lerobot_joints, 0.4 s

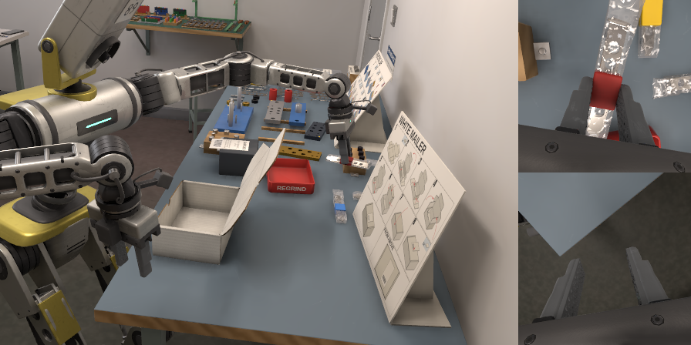R joints 113 60 -102 110 110 -85 -38, 408 -226 139, 0 18 -98, 100 -3 0, 44. L joints 111 69 -114 65 98 -75 3, 501 554 91, 25 4 -97, 15 -99 0, 25. Torso joints 357. Base. Camera 936 -789 677, -42 80 -43, 87 49 7
{"right_j1.pos": 112.8, "right_j2.pos": 59.5, "right_j3.pos": -102.0, "right_j4.pos": 109.9, "right_j5.pos": 109.8, "right_j6.pos": -85.5, "right_j7.pos": -38.5, "right_grip.pos": 40, "left_j1.pos": 110.5, "left_j2.pos": 69.5, "left_j3.pos": -114.0, "left_j4.pos": 64.8, "left_j5.pos": 97.6, "left_j6.pos": -74.5, "left_j7.pos": 2.7, "left_grip.pos": 23, "t1.pos": 357.2, "forward.pos": 0.0, "left.pos": 0.0, "turn_left.pos": 0.0}

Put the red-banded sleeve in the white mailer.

{"right_j1.pos": 112.8, "right_j2.pos": 59.5, "right_j3.pos": -102.0, "right_j4.pos": 110.0, "right_j5.pos": 109.8, "right_j6.pos": -85.5, "right_j7.pos": -38.4, "right_grip.pos": 40, "left_j1.pos": 113.6, "left_j2.pos": 77.8, "left_j3.pos": -108.6, "left_j4.pos": 76.0, "left_j5.pos": 99.7, "left_j6.pos": -82.9, "left_j7.pos": -26.3, "left_grip.pos": 18, "t1.pos": 357.2, "forward.pos": -0.2, "left.pos": -0.1, "turn_left.pos": 0.0}
